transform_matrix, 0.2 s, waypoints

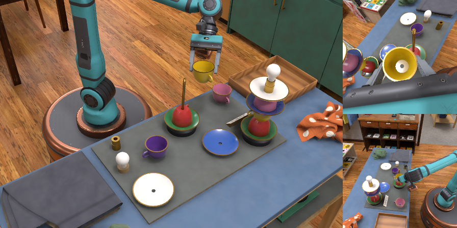R 605 228 230, 55 -43 -72, -66 -75 -5, 77. Camera 1503 -449 1022, -63 39 -67, 50 87 3
matrix: 0.517 -0.657 0.549 0.605 -0.499 -0.752 -0.431 0.228 0.696 -0.051 -0.716 0.230; gripper: 0.077

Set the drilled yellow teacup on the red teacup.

matrix: 0.398 -0.831 0.389 0.612 -0.602 -0.556 -0.572 0.186 0.692 -0.006 -0.722 0.289; gripper: 0.067
